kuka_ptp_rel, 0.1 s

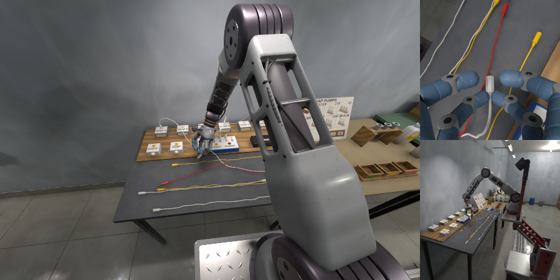R joints -9 51 96 30 58 -42, 710 187 132, -38 37 -85, 84 52 -16, 22, tips 18 -19 131, 18 19 130, -18 8 146, -18 -9 146. Torso joints 517. Base. Head -6 45. Camera 231 182 692, 71 -7 -70, -10 -100 0

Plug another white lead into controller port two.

PTP_REL {A1 -0.93, A2 -0.32, A3 -1.23, A4 -4.26, A5 -0.44, A6 4.35}
GRIP(22.4)
